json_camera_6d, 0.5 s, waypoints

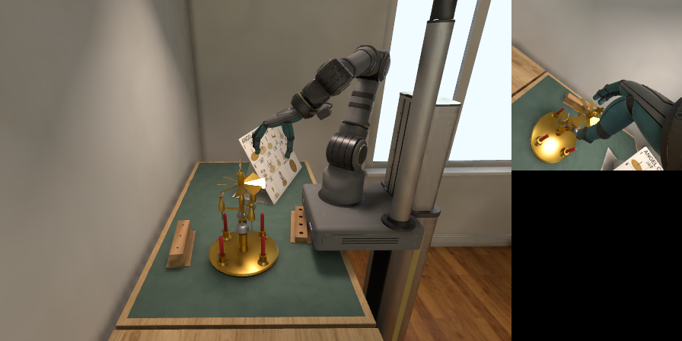R 41 -46 720, -12 91 40, -98 -18 10, 60, tips 13 3 104, 20 75 105, 6 75 105. Base. Camera 1414, -1 -92 -40
{"arm": {"position": [0.041, -0.046, 0.720], "rotation": [-0.162, 0.382, -0.910, -0.979, -0.177, 0.100], "gripper": 0.060, "thumb": [0.013, 0.003, 0.104], "index": [0.020, 0.075, 0.105], "middle": [0.006, 0.075, 0.105]}, "base": [0.000, 0.000, 0.000]}

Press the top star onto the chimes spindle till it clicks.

{"arm": {"position": [0.041, -0.045, 0.720], "rotation": [-0.160, 0.382, -0.910, -0.980, -0.174, 0.099], "gripper": 0.060, "thumb": [0.013, 0.003, 0.104], "index": [0.020, 0.075, 0.105], "middle": [0.006, 0.075, 0.105]}, "base": [0.000, 0.000, 0.000]}
